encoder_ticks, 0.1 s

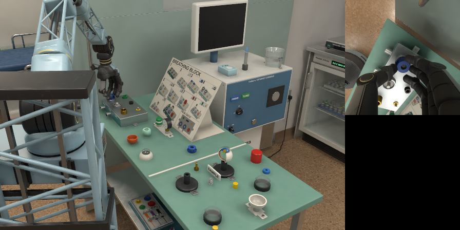R joints -7 55 -14 79 13 41 23, 886 -43 92, 11 -5 -99, 83 -55 12, 28, tips 0 -24 176, 30 14 176, 0 27 179, -30 13 176. Torso joints 618. Base. Camera -779 -287 790, 89 -4 -45, -5 -100 0
1972,2679,1885,2946,2200,2513,2308,28,0,-24,176,30,14,176,0,27,179,-30,13,176,618,0,0,2048

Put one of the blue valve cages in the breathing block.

1972,2683,1886,2945,2201,2509,2308,13,0,-14,172,30,14,176,0,10,173,-30,13,176,618,0,0,2048
